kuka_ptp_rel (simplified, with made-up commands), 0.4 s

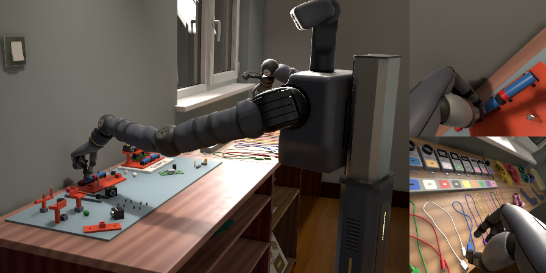R joints 64 66 -45 93 47 -91 49, 569 -499 212, -4 -8 -100, 81 -59 1, 13, tips 15 27 124, 15 66 126, 7 44 74, -10 40 66, -22 39 60. L joints 66 16 -40 36 24 -59 23, 781 290 45, 0 8 -100, -98 -19 -2, 0, tips 14 -40 124, 17 -50 125, 7 -44 66, -10 -42 58, -21 -41 53. Torso joints 610. Base. Camera -586 1343 551, 61 -77 -21, -78 -62 2

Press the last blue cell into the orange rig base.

R: PTP_REL {A1 0.08, A2 -0.17, A3 -0.04, A4 -0.16, A5 -0.10, A6 -0.03, A7 -0.05}
R: GRIP(12.0)
L: PTP_REL {A1 -0.03, A2 0.53, A3 0.19, A4 1.41, A5 0.08, A6 -0.85, A7 0.15}
L: GRIP(0.4)
L: SET_thumb({thumb_x -0.3, thumb_y 5.5, thumb_z 1.8})
L: SET_index({index_x -1.1, index_y -7.6, index_z 2.6})
L: SET_middle({middle_x 0.0, middle_y 0.1, middle_z 4.3})
L: SET_ring({ring_x 0.0, ring_y 1.0, ring_z 3.7})
L: SET_little({little_x -0.2, little_y 1.1, little_z 2.5})
